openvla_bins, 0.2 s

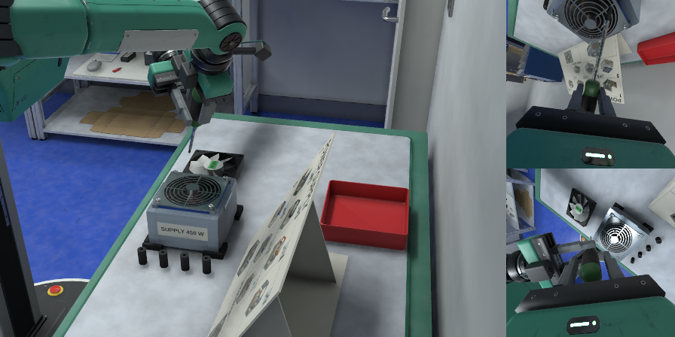R -100 -116 1184, -22 53 82, 41 81 -42, 50. L -105 -98 1210, 39 85 -36, 89 -24 39, 28. Base. Camera 795, 0 -86 -52

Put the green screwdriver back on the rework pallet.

131 120 116 128 128 128 116 128 128 128 128 128 128 42 128 128 128
